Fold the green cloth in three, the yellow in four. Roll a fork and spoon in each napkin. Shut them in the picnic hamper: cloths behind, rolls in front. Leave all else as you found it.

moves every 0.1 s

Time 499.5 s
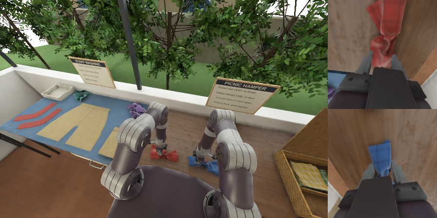C548 R561723320501600500513500599051e560597321 L493724336500600500471500404054e491597331 E515548

R452499520500486501491 L483499511500500500493
R455499519501485501500e475501500 L483500511e485501513
R459499517501486501491 L484500511501499500492
R463499515500486500500 L485500510
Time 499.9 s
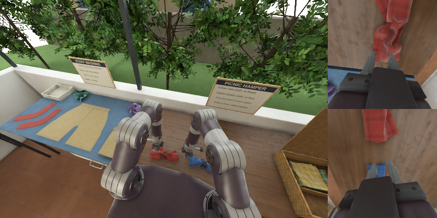C548 R543723329500600500493500600033e544597321 L486725342500600500472500404039e485597336 E515548

R466500513500486500495 L486500510500500500493
R470501511500487500500 L487502510
R474503509500488501500 L488503510500500500496
R478506508500490501500 L490505509
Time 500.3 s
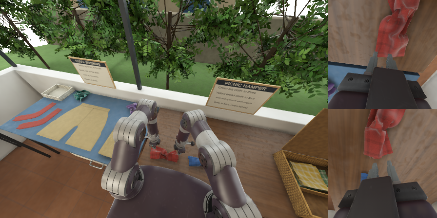C548 R530723334501600499474501597028e533599321 L481726346500600500472500404028e480598339 E515548

R482509508501491501500 L491508507
R486509506501493501500 L493509507
R490508504500494501494 L495508506500500500496
R494506502500496500500 L497505504
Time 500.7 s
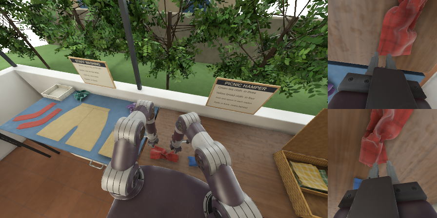C548 R523727337500600500464500593022e529603320 L478730349500600500472500404024e476602341 E515548

R497504501 L498503502
R499501499501499500500
hold
R501499499
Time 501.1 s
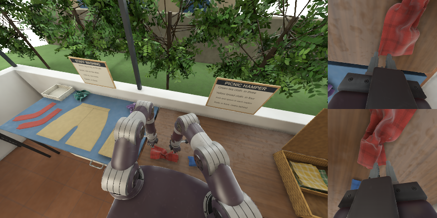C548 R522729338500600500462500592022e528604320 L477731350500600499472499404024e476603341 E515548

hold
hold
hold
R501499499 L501499499
L502499498
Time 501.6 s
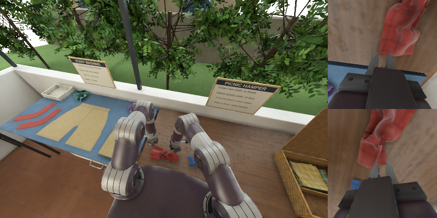C548 R523729338500600500462500592022e528605320 L477731350500600500472500404024e476603341 E515548

hold
hold
hold
R501504498 L500503499
R501509498 L501508498
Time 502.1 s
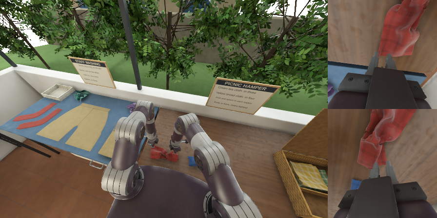C548 R523729338500600500462500592022e528605321 L477731350500600500472500404024e476604341 E515548

R500515498 L501513498
R499518497 L502517498e502517507
R499517497 L501516498
R500513498 L501512498
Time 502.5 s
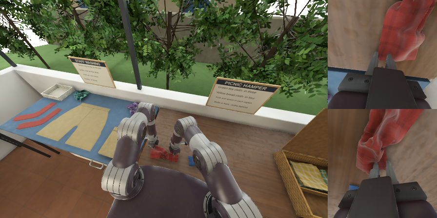C548 R522736337500600500462500592022e528611320 L478737349500600499472499404024e477609343 E515548

R501507500 L500507499501500500500
R501504499
L501500499
hold
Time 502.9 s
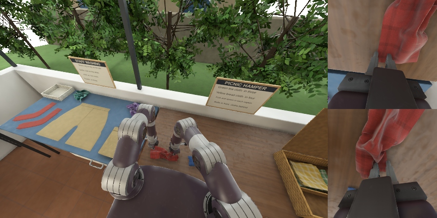C548 R522738338500600500462500592022e528613321 L478739350500600500472500404024e477612344 E515548

hold
hold
R501501499500500500496 L500500500500500500495
hold
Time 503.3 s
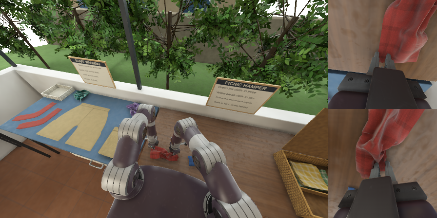C548 R522738338500600500462501592018e528613321 L477739350500600500472500404019e477612344 E515548

hold
hold
R501501499501500500497 L501500499500500500497
hold
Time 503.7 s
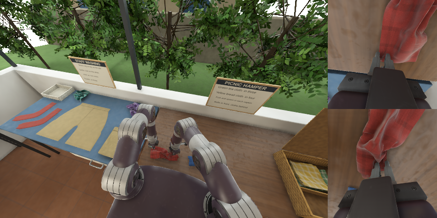C548 R522737338500600500462500592016e528613321 L478739350500600500471500404016e477612344 E515548

hold
hold
R500501500500500500497 L500500499500500500496
hold
hold
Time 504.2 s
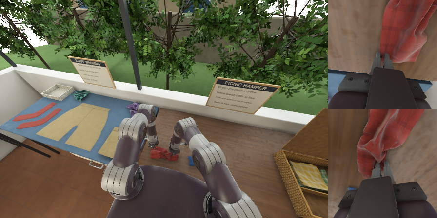C548 R522737338500600499462501592013e528613321 L477739350500600500471500404013e477612344 E515548

hold
R501501499501500500494 L500500499500500500494
R501501499501500500494 L500500499500500500494
R500501500501500500495 L500500499500500500495
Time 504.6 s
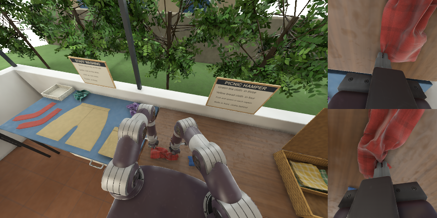C548 R522737337500600500462500592004e528613321 L478739350500600500471500404004e477612344 E515548

hold
hold
R501501499
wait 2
R501500499500501500500 L500499498
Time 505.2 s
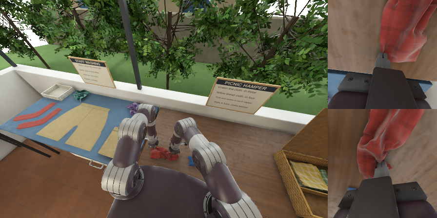C548 R522737338500600500462500592001e528613321 L477739350500600500471500404002e477612344 E515548

R501498499 L500497498
R501494498500502500500 L500493499
R501490498500504500500 L500489498
R502485496500509500500 L499485497
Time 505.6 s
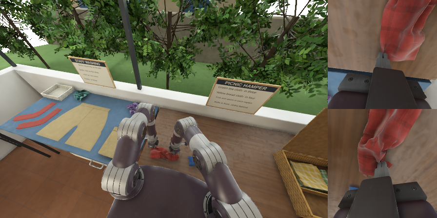C548 R522735337500600500465500594001e528611320 L477737349500600500471500404002e477609343 E515548

R503482494500513500500 L499482496
R503481493500515500500 L498481495
R503483493500514500500 L498483494
R502487494500511500500 L498487495
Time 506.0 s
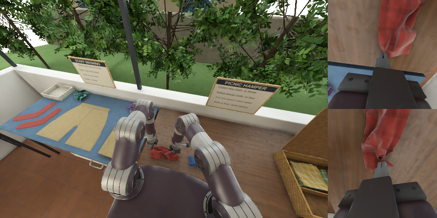C548 R524728335500600500484500599001e528603320 L476729348500600500471500404002e476602342 E515548

R502491495500507500500 L499492496
L500496498
R501498498500501500500
hold
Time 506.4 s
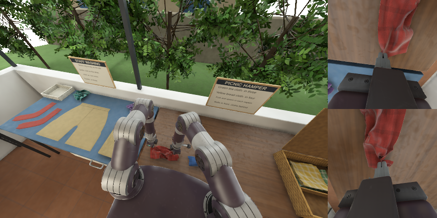C548 R524726334500600500491500600001e529601320 L476728347500600500471500404002e476600342 E515548

hold
R500498498500502500500 L500496498
R501495497500504500500 L499494497
R502491494500506500500 L499491495
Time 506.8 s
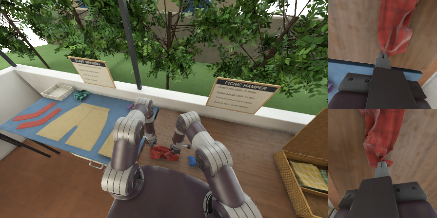C548 R524725333500600500494500600001e528600319 L476726346500600500471500404002e475599341 E515548

R502488492500509500500 L498488493
R501485488500512500500 L497485490
R501484484500514500500 L496484487
R500484480500514500500 L495484483
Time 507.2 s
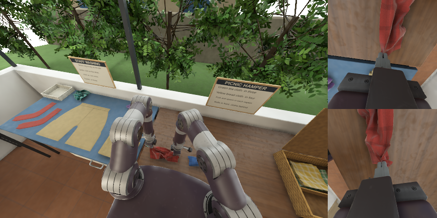C548 R524719328500600500512500599001e528594318 L474720342500600500471500404002e474593340 E515548

R499485476500513500500 L493485479
R497487474500512500500 L493488475
R496491472499510500500 L493491474
R495495473499506500500 L493495475
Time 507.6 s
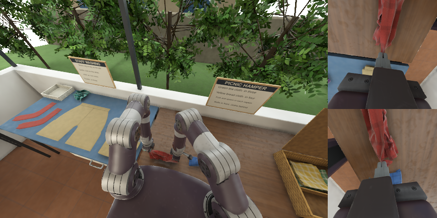C548 R523714317500600500527500596001e525588313 L471716333500600500471500404002e472588337 E515548

R495499477 L493498477
R496501481 L495501481
R497502484 L496502485
R498502488 L498502489
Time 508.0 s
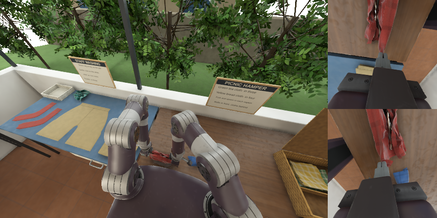C548 R521715310500600500528500596001e521588310 L469716326500600500471500404002e471589337 E515548

R499502492 L499502491
hold
hold
R501499499
hold
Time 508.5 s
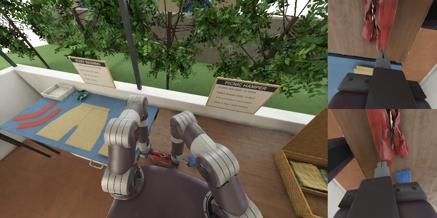C548 R521715309500600500528500596001e520589310 L469717324500600500471500404002e471590337 E515548

L500499499
R500501496 L499500496
R499503494 L499502494
R498505490 L497505490
R498507486 L496508486
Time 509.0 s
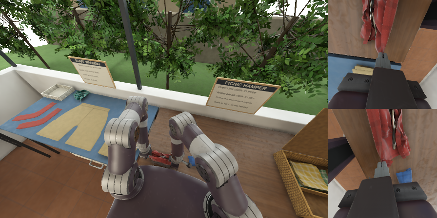C548 R520717306500600500528500596001e518590309 L468718322500600500471500404002e470592337 E515548

R497512482 L495512482
R497516480 L494515481
R496520480 L493520480
R497523480 L494523481
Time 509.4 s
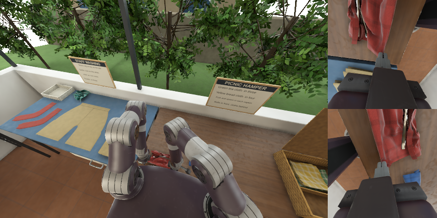C548 R518723299500600500528500596001e513598307 L465725315500600499471499404002e467601338 E515548

R498523482 L495523484
R499520486 L497519487
R500515490 L498514491
R501511493 L499510494
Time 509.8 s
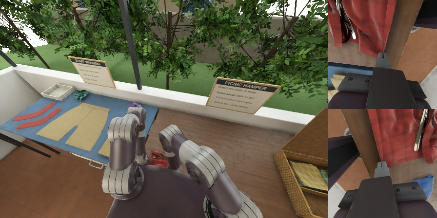C548 R517732294500600500528500596001e508607305 L464733309500600499471499404002e465612338 E515548

R502507495 L499507497
R502504496 L500504498
hold
L500499500
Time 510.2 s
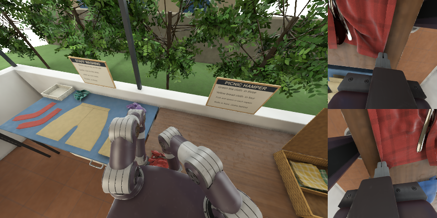C548 R517734293500600500528500596001e508610305 L463736308500600499471500404002e464615337 E515548

hold
hold
R501502498 L499500496
R500504498 L498502492
R500504498 L497504489
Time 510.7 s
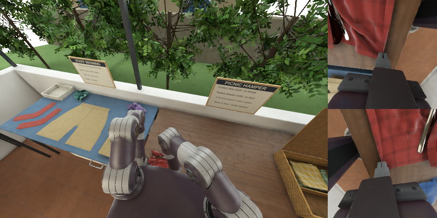C548 R517736293500600500528500596001e507611304 L463737306500600499471500404002e463616337 E515548

R500503498 L498503489
L499502491
R501500499501500500515 L500501494501500500514
hold
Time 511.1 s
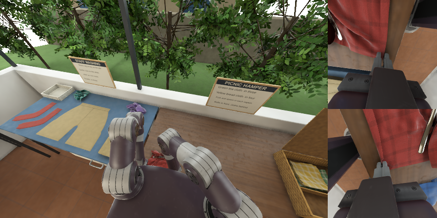C548 R517736292500600500528500596016e507612304 L462738304500600500471500404016e462619336 E515548

R501500499
hold
hold
R501498499 L500498498
R501497499 L500496498
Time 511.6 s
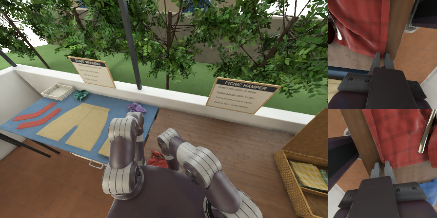C548 R517736292500600500528500596016e507612304 L462738303500600500471500404016e462619336 E515548

R501496499 L501495498
R501495499 L501495499
R501492499 L501492499
R501489499 L500489500
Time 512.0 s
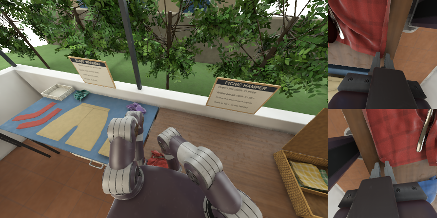C548 R517734292500600500528500596016e507610304 L462735303500600500471500404016e462617336 E515548

R501485500 L500485500
R502482501500500500506 L501482502500500500506
R505477509 L504477510
R510475518 L506474521
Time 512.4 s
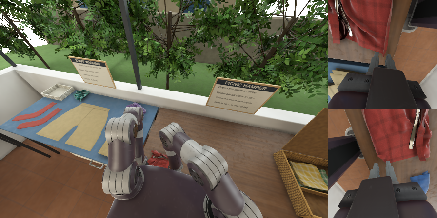C548 R518725295500600500528500596022e510602305 L463727307500600500471500404022e463608337 E515548

R514479528 L510478533
R515486535 L512486541
R516493539 L513493546
R515497541 L513497548
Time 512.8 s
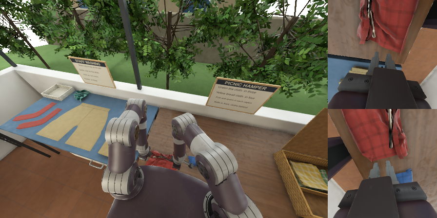C548 R524720310499600500528500596022e521594312 L467722324500600500471500404022e468596338 E515548

R515499542 L514498548
R514499542 L514498547
R513500537 L513498542
R511500531500501500506 L511499535500500500506
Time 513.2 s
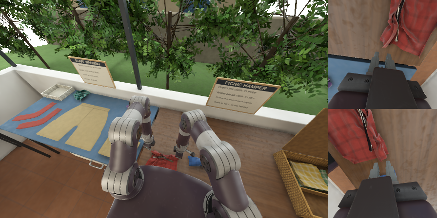C548 R530720327500600500528500596024e532594317 L473722343500600500471500404023e472594340 E515548

R508499522 L508499525
R505499515 L505499517
R503499506 L503499507
R501499501 L501499502
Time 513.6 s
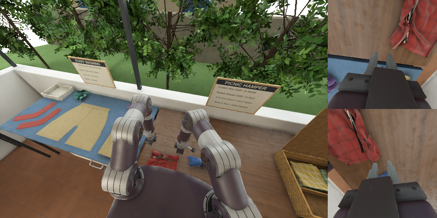C548 R532720332500600500529500596028e535595319 L474722349500600500471500404028e474594342 E515548

Re502501496
hold
hold
hold
R500502496500499500500 L500502495500501500500
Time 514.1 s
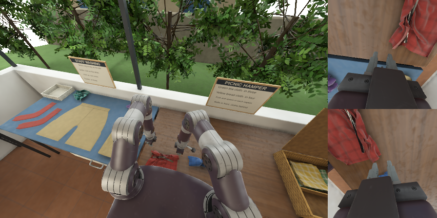C548 R532720332500600500529500596028e535595318 L474722350500600500471500404028e474594342 E515548

R498504491500498500500 L498504490500503500500
R496508485500496500500 L497508483500504500500
R495511481500495500504 L496512480500506500504
R496515482500494500500 L497516480500507500500
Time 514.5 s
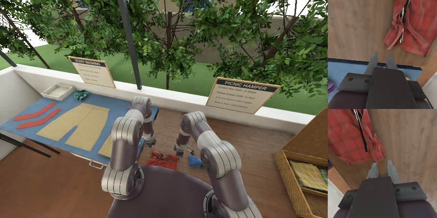C548 R530724327500600500524500597032e533598317 L473725344501600499466500406031e473598342 E515548

R497517485500494500500 L498518485501507500500
R498519492 L500519491
R499518496 L500518496
R501515498 L501514498
